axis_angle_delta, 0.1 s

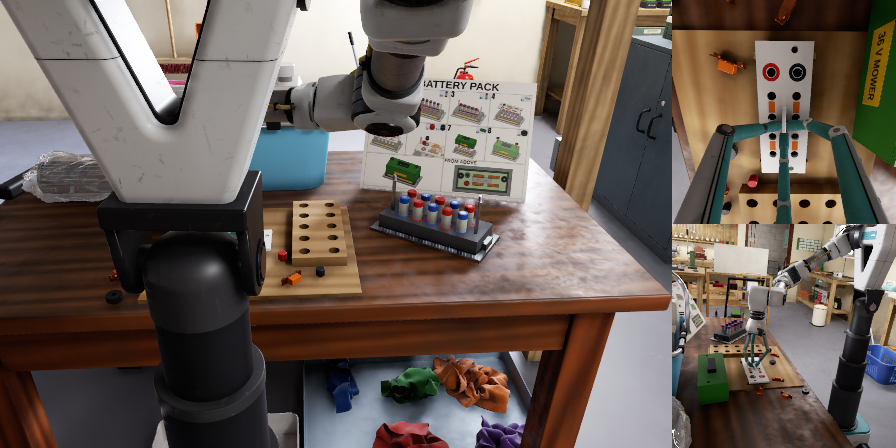R 530 102 41, 0 0 -100, 91 -42 0, 8, tips 0 -11 199, 9 5 199, -9 5 199. Base. Camera -447 -154 596, 88 2 -47, 3 -100 0

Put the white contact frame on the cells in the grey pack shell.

gripper: 0.0; thumb: 0.0 0.8 -0.2; index: -1.0 -0.6 -0.4; middle: 1.0 -0.6 -0.4
